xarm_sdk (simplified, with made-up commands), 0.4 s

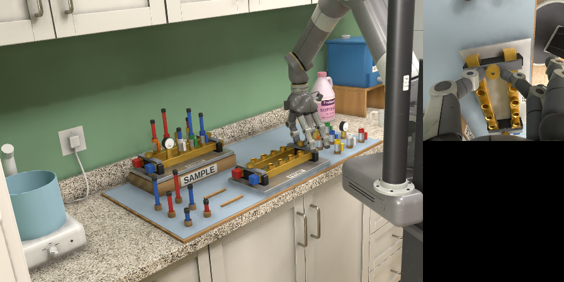R 514 113 978, -1 0 -100, -98 -21 1, 26, tips 0 -27 176, 30 99 175, 0 23 177, -30 99 175. Camera -887 789 1502, 92 -23 -31, -27 -96 -9
arm.set_servo_cartesian([514.1, 113.1, 978.0, 179.3, 0.1, -77.8])
arm.set_gripper_position(147)
arm.move_thumb(0.0, -26.9, 175.9)
arm.move_index(30.3, 99.2, 175.0)
arm.move_middle(0.0, 22.7, 177.1)
arm.move_ring(-30.3, 99.5, 174.9)

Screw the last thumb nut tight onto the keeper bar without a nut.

arm.set_servo_cartesian([513.9, 112.6, 978.0, 180.3, -0.1, -35.3])
arm.set_gripper_position(171)
arm.move_thumb(0.0, -28.9, 176.0)
arm.move_index(30.3, 109.2, 169.0)
arm.move_middle(0.0, 25.4, 177.1)
arm.move_ring(-30.3, 109.5, 168.9)
